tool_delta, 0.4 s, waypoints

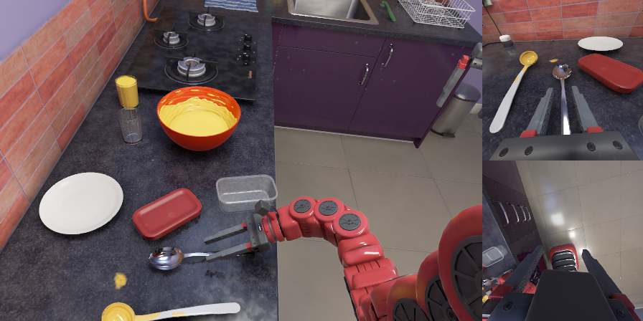R 549 404 633, 0 100 -1, 93 0 -36, 80. L -1 705 410, -90 40 -16, -18 0 98, 36. Camera 743, 7 70 71, 99 -10 0

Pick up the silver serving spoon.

R500500500 L475500512500499500500
